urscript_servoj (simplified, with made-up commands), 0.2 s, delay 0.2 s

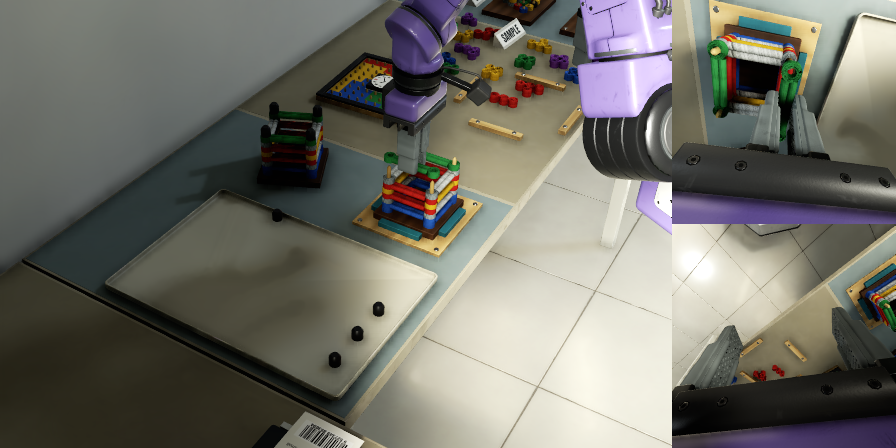R joints 151 10 56 112 -13 -73 88, 358 7 1042, 0 0 -100, 0 100 0, 94. L joints 151 -5 -9 121 25 -37 20, 429 285 904, 0 0 -100, -48 88 0, 14. Torso joints 725. Base. Camera -453 886 1622, 69 -37 -62, -48 -88 0
right: servoj([2.6286, 0.1686, 0.9732, 1.9554, -0.2282, -1.2783, 1.5371])
right: rq_move(0)
left: servoj([2.6396, -0.0856, -0.1540, 2.1056, 0.4439, -0.6543, 0.3422])
left: rq_move(216)
set_torso([0.725])
set_base([0.000, 0.000, 0.0000])

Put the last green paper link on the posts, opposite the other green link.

left: servoj([2.5800, -0.0725, -0.1477, 2.0961, 0.4353, -0.5926, 0.3195])
left: rq_move(229)
set_base([0.000, 0.000, -0.0005])
